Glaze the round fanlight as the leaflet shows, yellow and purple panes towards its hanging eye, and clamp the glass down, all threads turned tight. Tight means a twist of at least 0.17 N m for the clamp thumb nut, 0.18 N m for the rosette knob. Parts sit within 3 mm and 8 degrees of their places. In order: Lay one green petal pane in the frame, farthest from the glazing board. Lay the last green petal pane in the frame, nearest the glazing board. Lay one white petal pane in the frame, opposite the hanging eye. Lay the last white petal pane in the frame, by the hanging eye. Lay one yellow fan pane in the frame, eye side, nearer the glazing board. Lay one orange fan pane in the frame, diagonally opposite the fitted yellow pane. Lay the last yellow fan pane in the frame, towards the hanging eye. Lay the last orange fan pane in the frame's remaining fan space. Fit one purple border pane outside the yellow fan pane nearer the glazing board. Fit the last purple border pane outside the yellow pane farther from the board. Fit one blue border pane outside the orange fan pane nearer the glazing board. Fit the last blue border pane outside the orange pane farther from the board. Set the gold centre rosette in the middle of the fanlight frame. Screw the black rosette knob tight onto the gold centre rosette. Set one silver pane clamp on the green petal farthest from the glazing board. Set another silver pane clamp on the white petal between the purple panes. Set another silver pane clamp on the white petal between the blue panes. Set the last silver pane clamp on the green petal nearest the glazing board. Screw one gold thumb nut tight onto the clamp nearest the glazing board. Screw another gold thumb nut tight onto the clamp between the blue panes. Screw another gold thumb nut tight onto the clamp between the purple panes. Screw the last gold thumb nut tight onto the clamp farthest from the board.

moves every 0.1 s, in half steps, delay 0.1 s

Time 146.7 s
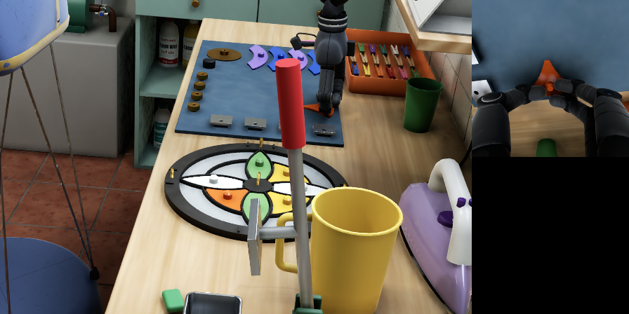C527 R566666638508600500525498597007t500482659i515515660m485509660e493541562

Rt500507497i500494497m500497498
Rt500506497
hold
Rt500506497i500493497m500498500
hold
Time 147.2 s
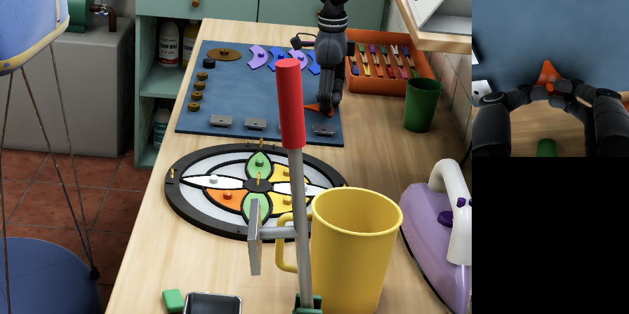C527 R566666638508600500525498597004t500484659i515515660m485506658e493541562

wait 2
R499494503
R499482503
R498468501500498500500
R493456494498492501500
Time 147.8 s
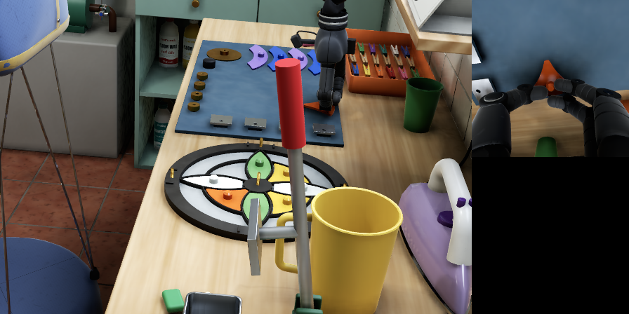C527 R566664638508600500525498597003t500484659i515515661m485506658e493540562

R486450484498484501500t500506497i500491497m500499500e484466490
R470458463498466505500e473462475
R456468441498446510500e465464461
R444480424499432512500e459470448
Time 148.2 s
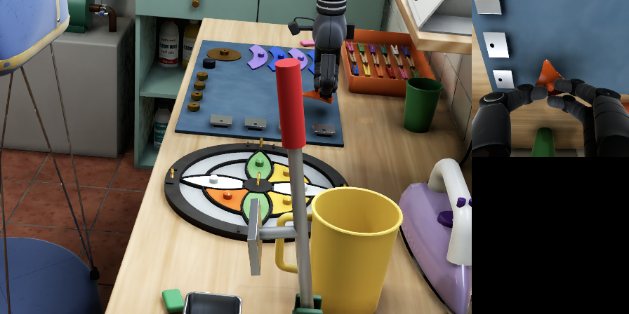C527 R561656632505600500506500600003t500484659i515515661m485505658e488533559

R440482415500422509500e451468441
R434486411498418505500e443466436
R433488414499420503500e438470436
R433488414499420503500e436472437
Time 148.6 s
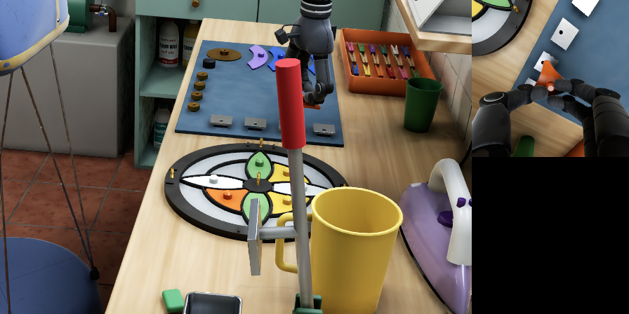C527 R548653614501600500451500587003t500484659i515515662m485505658e477525546

R434490413499420503500e434476436
R434496411500418500500e430480437
R434502413500418500500e431486439
R434504411498418501500e430490442
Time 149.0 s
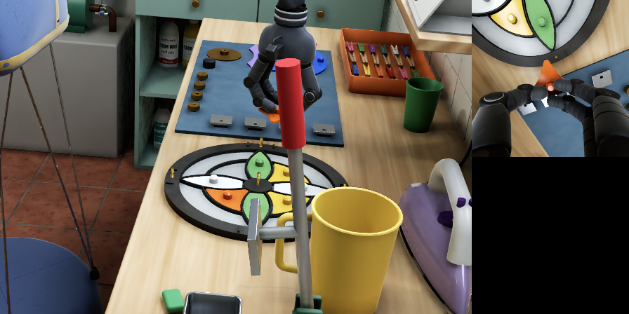C527 R534652595501600501411500545003t500484659i515515662m485505658e462519532

R434506411498418501500e429494444
R434508413499420503500e429498444
R433508416499422503500e429504444
R442514425500430500500e433530438
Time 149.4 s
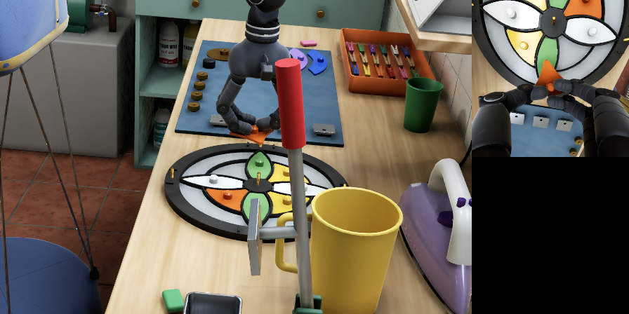C527 R521654576500600500401500487003t500484659i515515662m485505658e446517519

R453522440500442500500e444560435
R470530463498462501500i500491495e467570447
R485534482498482501500e491566467
R495528498e502554479
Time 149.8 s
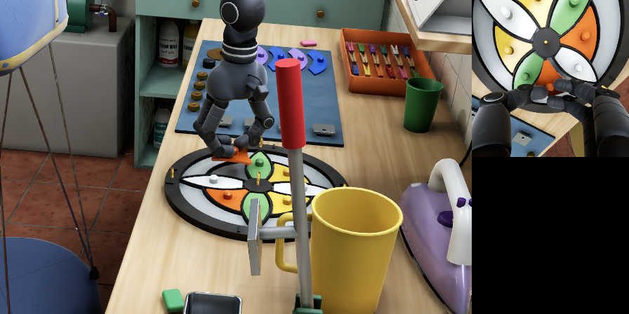C527 R512660565500600501412500452003t500484659i515515662m485505658e434526506

R499518503e503538488
Re501522493
R498500501
hold
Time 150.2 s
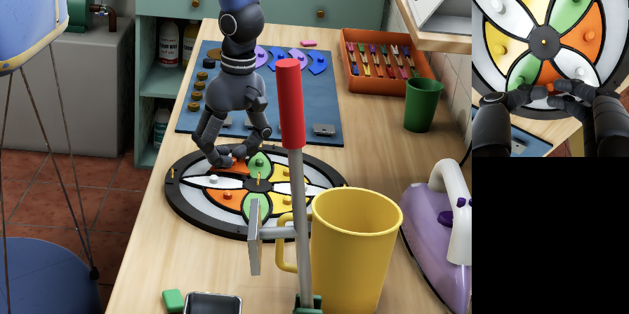C527 R512664564500600500412500452003t500484659i515515661m485505658e434534503

hold
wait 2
R500496504
hold
hold
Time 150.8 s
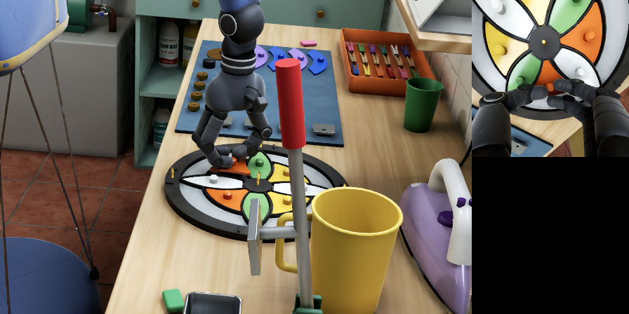C527 R512664564500600500412500452003t500484659i515515661m485505658e434534503

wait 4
R497498503e500514496
R497502503500502500500e498524490
R496506502e497530488
R496508500500502500500e498530490
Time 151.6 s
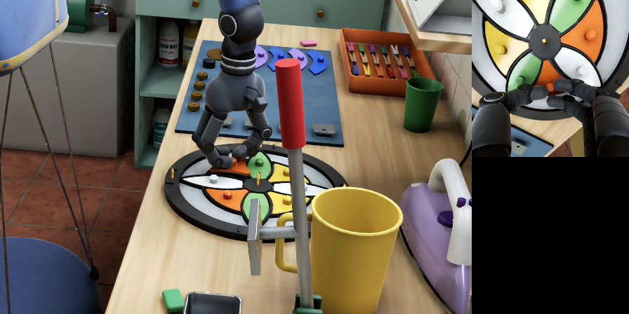C527 R512665565500600500412500453003t500484659i515515661m485505658e434536503

R498506501e499522492
R499506503
R499504503
R499502503
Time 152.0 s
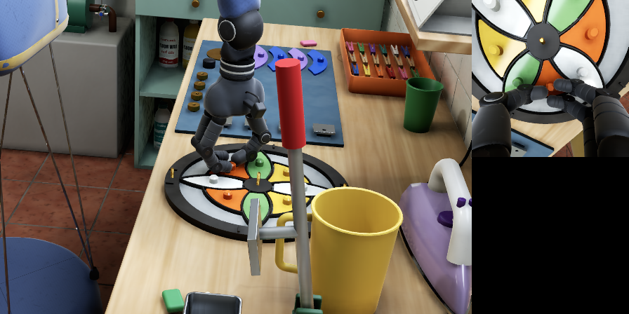C527 R512667564500600501412500453003t500484659i515515661m485505658e434540501

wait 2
Rt500503499i500495497
Rt500501500i500499500
Rt500498500i500501500m500502500
Rt500497500i500503500m500503500
Rt500495500i500505500m500505500
Rt500492501i500508500m500512501
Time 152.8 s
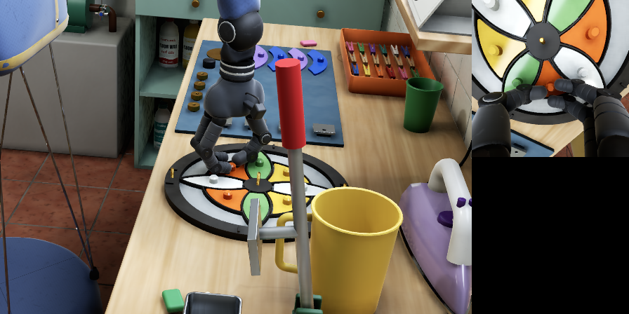C527 R512667564500600500412500453006t500482659i515516661m485507658e434540501

Rt500495499i500507499m500512501
Rt500498499i500506499m500510502
Ri500502499
Rt500501500i500498500
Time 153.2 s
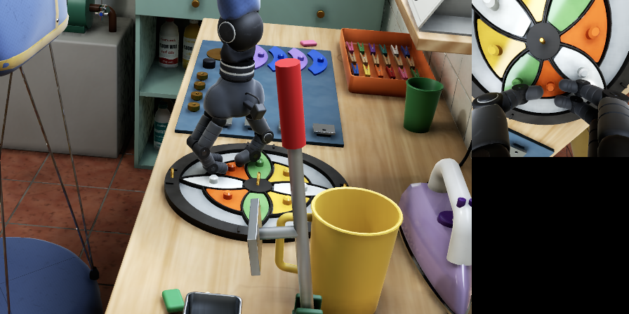C527 R512667564500600500412500453021t500477659i515524660m485518659e434540501

Ri500497500
Rm500502501
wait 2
R499488503
R499474503
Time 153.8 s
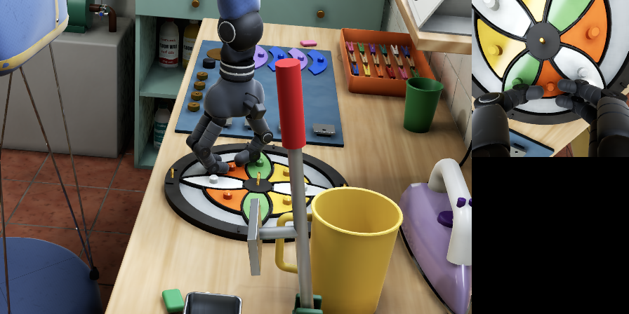C527 R512667564500600500412500453020t500478659i515521660m485520660e434540501

R499456507500502500500
R500446515498506501500
R511452543498516501500
R524464573500528500500e550476537
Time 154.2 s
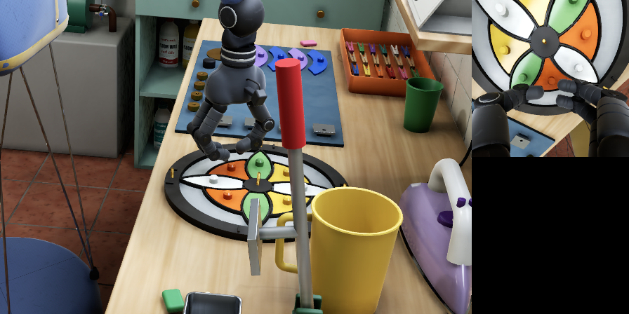C527 R512660566500600500411500455020t500478659i515521660m485521660e433537502

R532478600500540500500e571478551
R536484620500548500500
R538488628500552500500
R537488626500552500500e590498573
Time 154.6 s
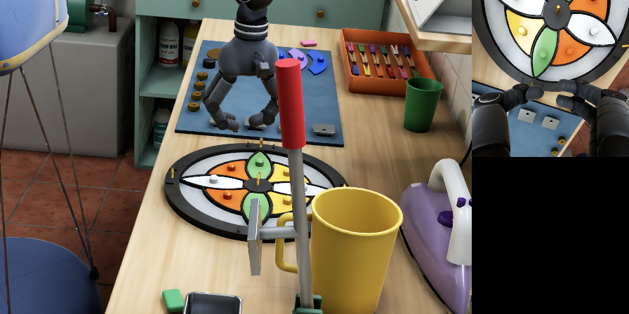C527 R519654585500600500402500481020t500478659i515521660m485521660e448532512

R537490626500552500500e588496579
R538490628500552500500e587504581
R539488630502552499500e582506584
R540490627502550499500e575508584
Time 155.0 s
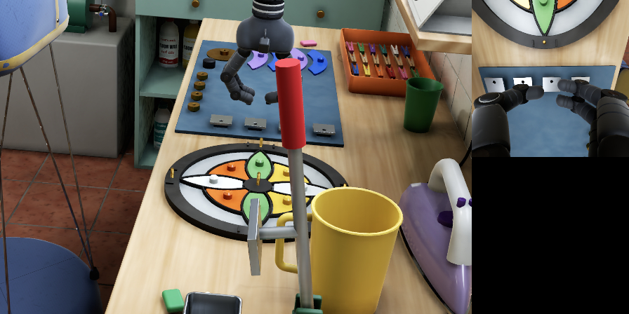C527 R527652612500600499402500519020t500478659i515521660m485521660e467531530

R537492626502550499500e573512588
R539494630500552500500e573518594
R540498627499552498500e566514597
R538502628499552498500e558490614
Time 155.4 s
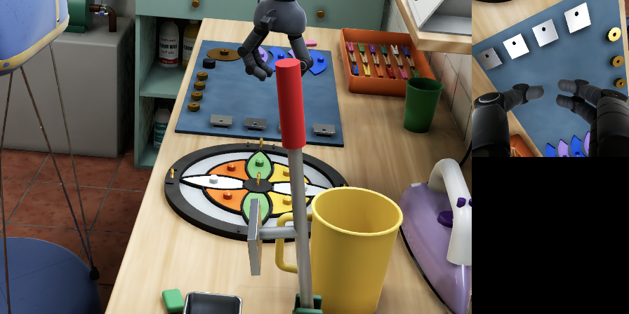C527 R535651639499600500416500554020t500478659i515521660m485521660e484532551

R539504630501552497500e553490617
R537504626501552497500e550514607
R539506625502552499500e546518611
R539506625502552499500e537502621
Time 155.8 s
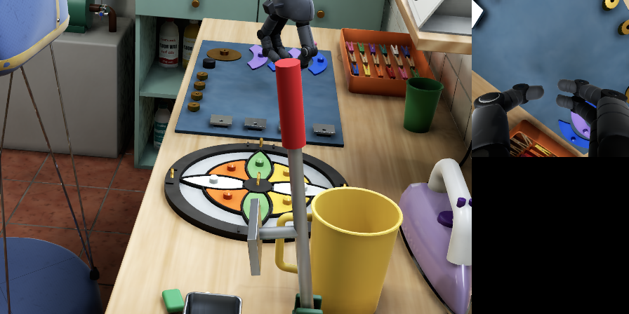C527 R544652666500600499443500582020t500478659i515521660m485521660e496532576

R540506627499552498500e534510625
R538506628499550498500e533530617
R536510624501550497500e530540614
R535512616501546497500e516516618
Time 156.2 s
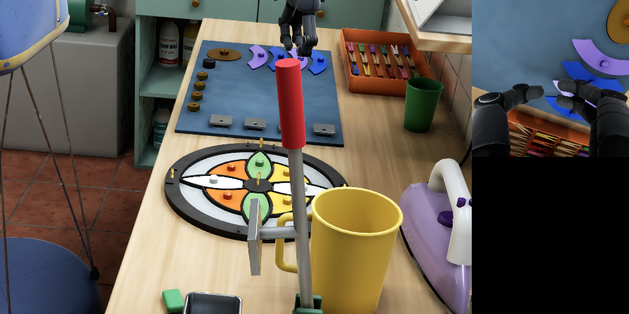C527 R552654692499600499478500597020t500478659i515521660m485521660e503534602

R527518589501536497500e509512597
R519524562501524497500e508524567
R508524527501512497500
R501520508
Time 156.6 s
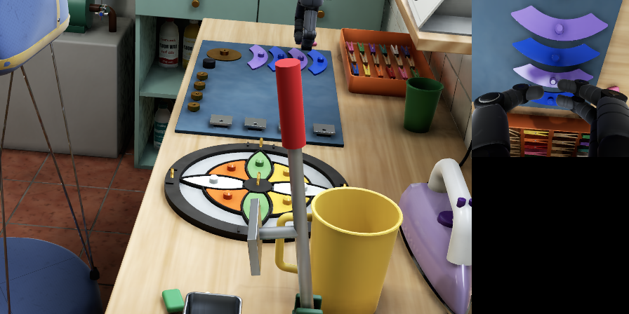C527 R559658712499600500505500600020t500478659i515521660m485521660e505538623

R499508498
hold
hold
R498498501
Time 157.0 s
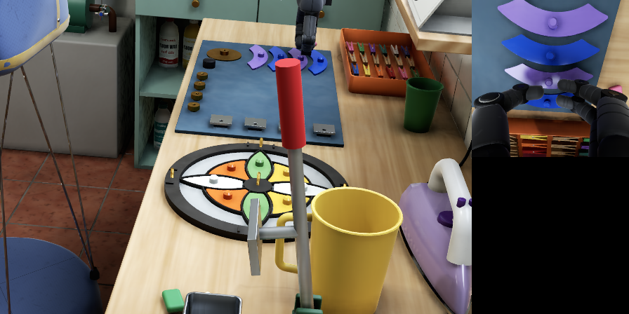C527 R559661713500600500506500600020t500478659i515521660m485521660e506540624

hold
hold
R499498498
R498500496
hold
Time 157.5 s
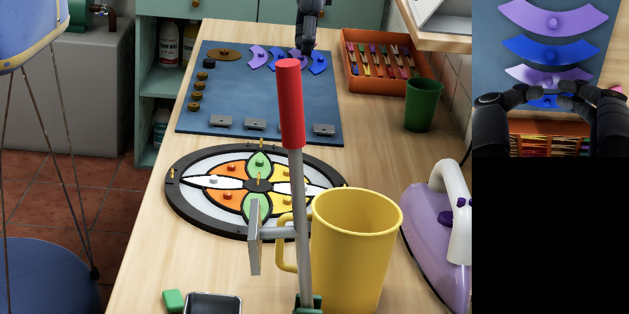C527 R559661713500600500506500600020t500478659i515521660m485521660e506540623

R498498501
hold
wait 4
R498502501500502500500
R498506501
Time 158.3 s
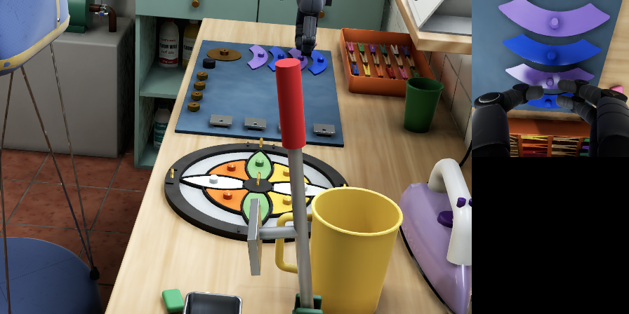C527 R559661712500600500506500600020t500478659i515521660m485521660e506540623

R497512499
R497516499
R497516499500502500500
R498514501
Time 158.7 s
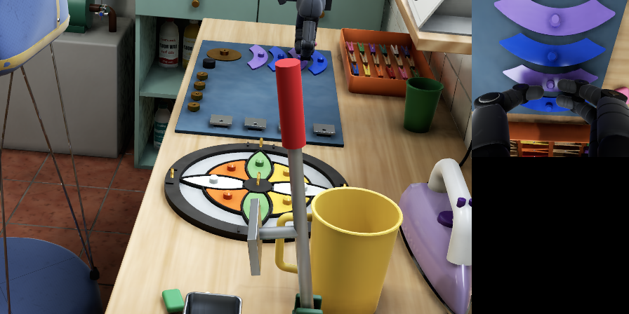C527 R559665712500600500507500600020t500478659i515521660m485521660e507542623

R498508501
hold
R498498501
Rt500505500i500495500m500495500
hold
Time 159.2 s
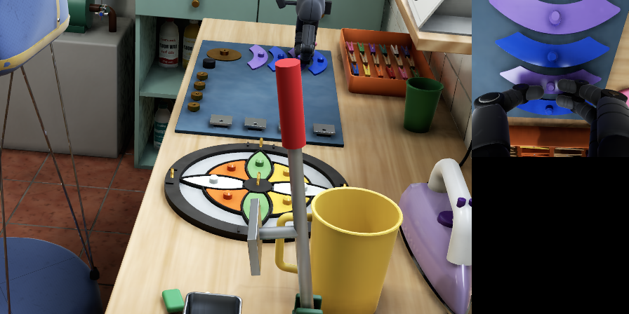C527 R559666712500600500508500600020t500478659i515521660m485521660e507544623

Ri500495500m500495500
Rt500503500i500495500m500495500
Rt500503500i500495500m500495500
Rt500503500i500499500m500495500
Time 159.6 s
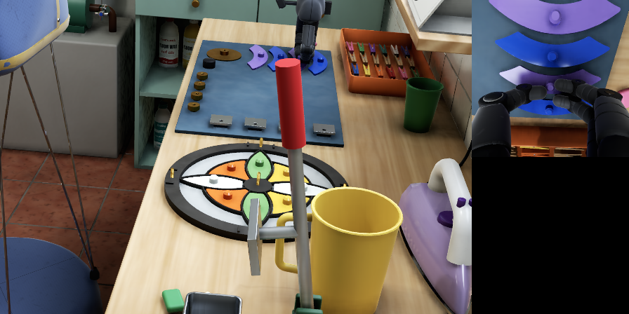C527 R559667712500600500508500600009t500483659i515515660m485515660e507544623

Rt500499500m500495500
Ri500501499m500495499
Rt500501499i500497499m500499499
Rt500504497i500496498m500499498
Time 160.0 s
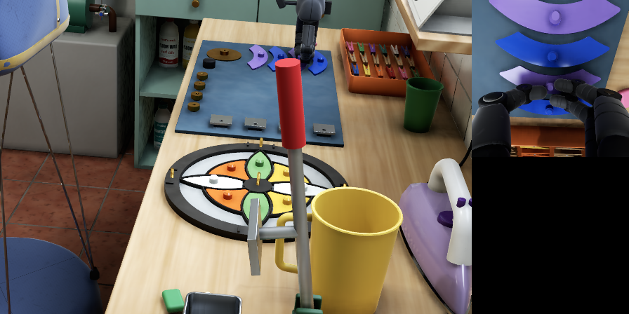C527 R559666712500600500508500600007t500483659i515516660m485509660e507544623

Rt500507497i500494498m500498498
Rt500506497m500498499
hold
Ri500494497
Ri500493497m500499500
Rt500506497
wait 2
Ri500492497m500499500
R497500503
Rt500506497
hold
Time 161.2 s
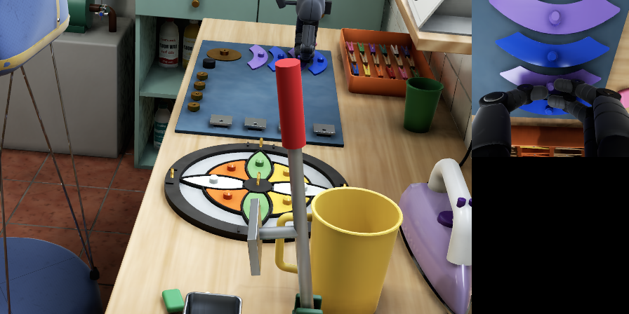C527 R559666712500600500508500600003t500484659i515515661m485506658e507544623

hold
R499498503
R499494503
R498482501
R497468499
R496456491500498500500
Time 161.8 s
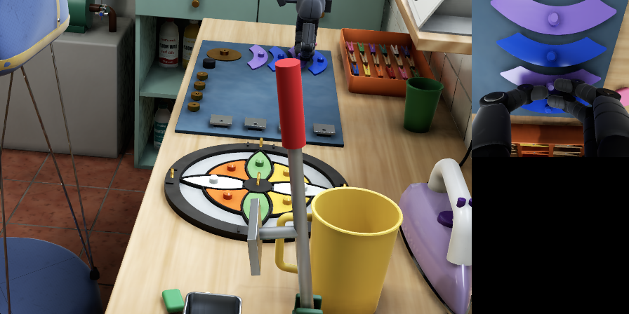C527 R559664712500600500508500600003t500485659i515515661m485506658e507543623

R496452476500496500500e492468482
R495458445500492500500e488464455
R493468416500486500500
R491480392500484500500
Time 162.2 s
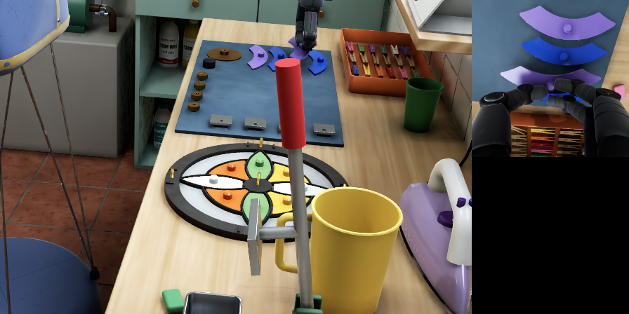C527 R558656704500600500504500600003t500485659i515515661m485506658e505536617

R490486381500482500500e481478401
R490490377499480503500e477478401
R488488376499480503500e473480402
R489488378498480501500e470484404
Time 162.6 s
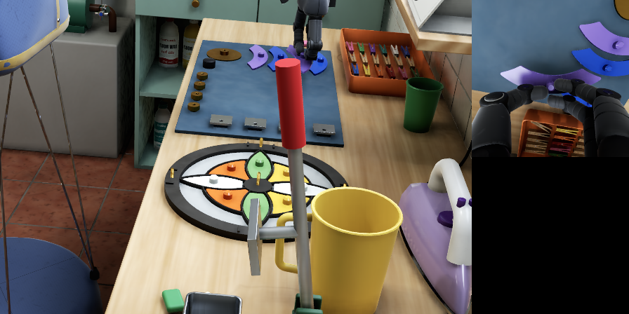C527 R557653679500600501489499599003t500485659i515515661m485506658e501530595

R489488378498480501500e465482408
R489490378498480501500e461484410
R489490378500482500500e459482413
R490492381500482500500
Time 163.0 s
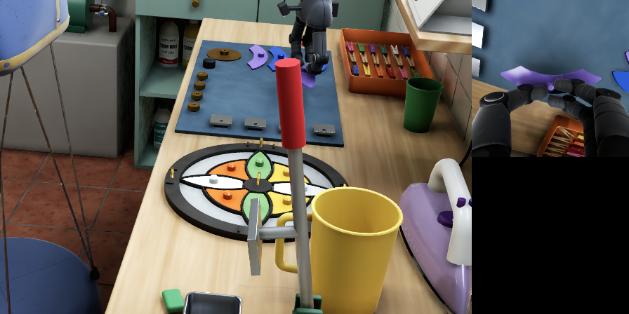C527 R555652652501600500475500597003t500485659i515515661m485506658e493526574

R490496380498480501500i500491495
R489502380498480501500
R490504380498482501500e456498428
R489506380498482501500e454496433
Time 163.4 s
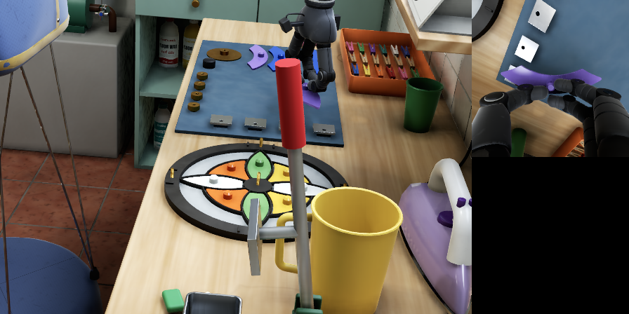C527 R553652626500600501461500592003t500485659i515515661m485506658e483524555

R488504380498480501500e455502435
R488504380500480500500e454526422
R489506380500482500500e453536420
R489508378498482501500
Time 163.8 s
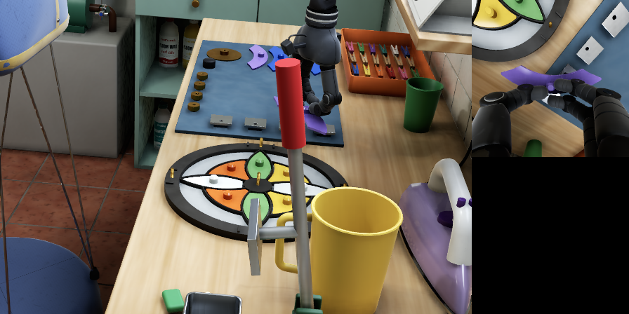C527 R551654600500600501448499586003t500485659i515515661m485506658e472524539

R490506381498482501500
R491508397497484499500e461534443
R492516414497486499500e471544450
R493528446498490501500e487536471
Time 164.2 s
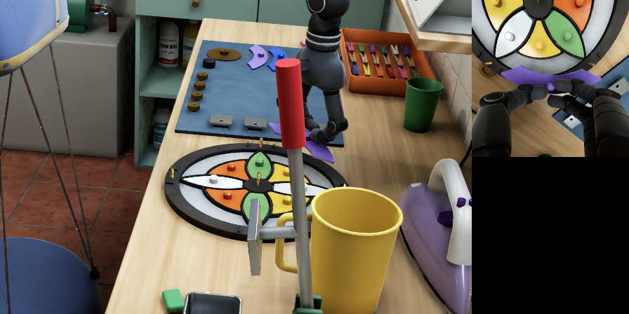C527 R549656575500600501438500578003t500485659i515515661m485506658e462530525

R497534475e502528490
R500528496e508522499
R498518501e506514499
hold
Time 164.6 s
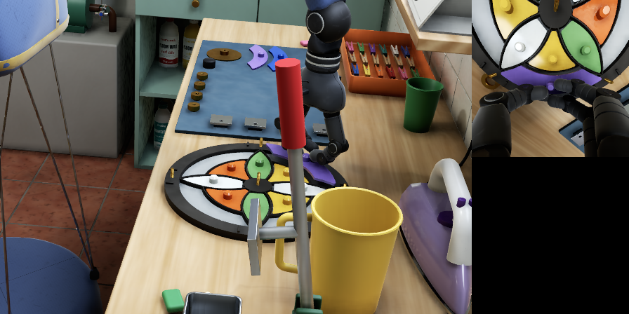C527 R549663569499600500435500576003t500485659i515515661m485506658e460536521

hold
hold
hold
R499498503
hold
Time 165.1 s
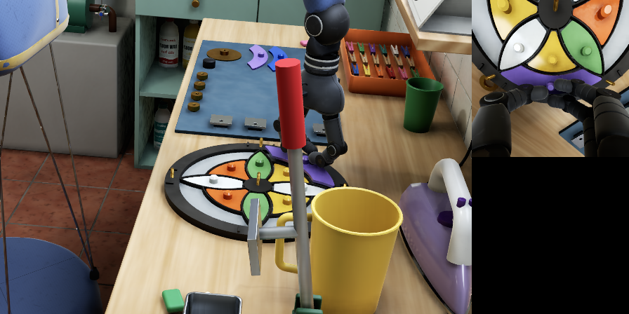C527 R548664569500600500436500576003t500485659i515515661m485506658e460536521

R500496504
R500496504
hold
hold
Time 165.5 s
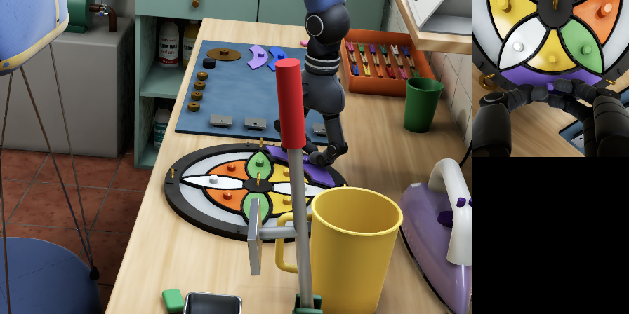C527 R549664570500600500436500576003t500485659i515515661m485506658e461536521

hold
hold
hold
hold
hold
hold
R498494501
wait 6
R497500503
R498502505
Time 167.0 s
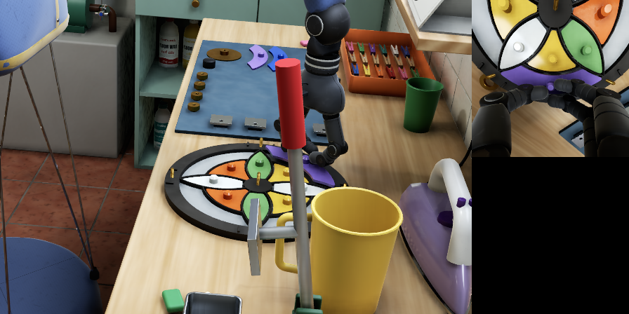C527 R549664570500600500436500576003t500485659i515515661m485506658e460536521

R498506505
R499506503501500497500
R499506503
R498506501
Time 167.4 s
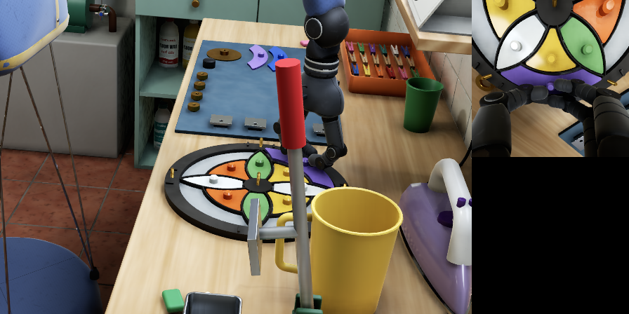C527 R548665570500600500436500576003t500485659i515515661m485506658e461537521

R499504503
hold
hold
R498498501
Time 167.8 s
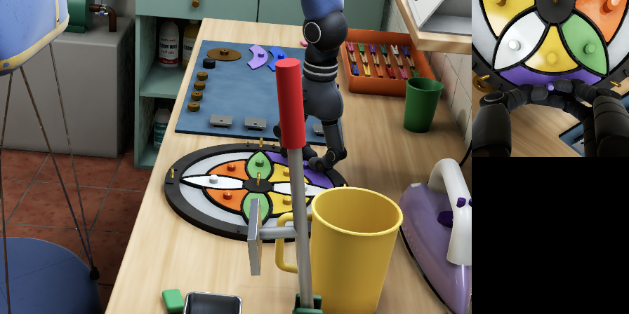C527 R549667570501600500436500576003t500485659i515515661m485506658e461538521

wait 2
Rt500504498i500493496
Rt500501500i500497499
Rt500499500i500501500m500501500
Rt500498500i500502500m500502500
Rt500496500i500504500m500504500
Rt500495500i500505500m500505500
R497498503t500494499i500507499m500512501
Rt500497499i500503499
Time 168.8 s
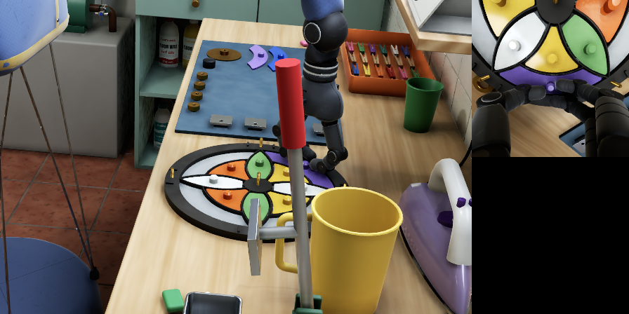C527 R549667570501600500436500576012t500480659i515519661m485510658e461538520

Rm500509502
Ri500499500
hold
Ri500499500m500502501
Rm500502501
hold
Rm500502501
Rm500503501
hold
R498496501
R498488501
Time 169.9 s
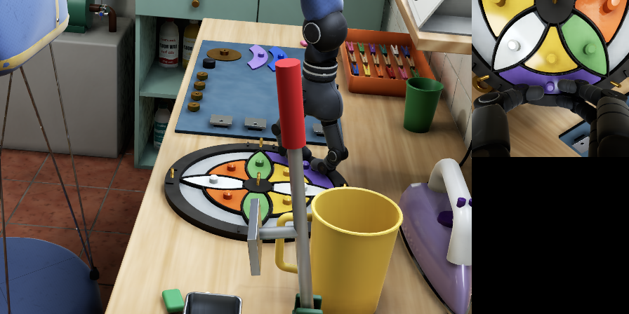C527 R549667570501600501436500576020t500478658i515521660m485520660e461538520

R499478503m500502501
R499460507m500499500
R498448514
R497450537498504501500e507478516
